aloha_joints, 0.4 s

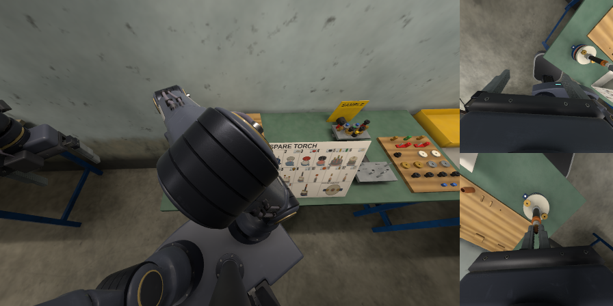R joints -82 45 -76 108 26 65 165, 378 -73 271, 0 0 -100, -22 97 0, 9. L joints -14 4 1 92 -19 90 16, 384 227 409, 0 0 -100, 0 -100 0, 110. Torso joints 586. Base. Head -32 59. Camera 30 -34 764, 44 -27 -86, -52 -85 0
[-0.242, 0.071, 0.018, 1.603, -0.339, 1.563, 0.279, 1.00, -1.434, 0.779, -1.328, 1.879, 0.450, 1.142, 2.877, 0.08, 0.586, 0.000, 0.000, 0.000, -0.552, 1.028]

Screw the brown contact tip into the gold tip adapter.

[-0.241, 0.071, 0.018, 1.603, -0.339, 1.563, 0.279, 1.00, -1.437, 0.794, -1.338, 1.881, 0.465, 1.140, 2.904, 0.17, 0.586, 0.000, 0.000, 0.000, -0.550, 1.028]
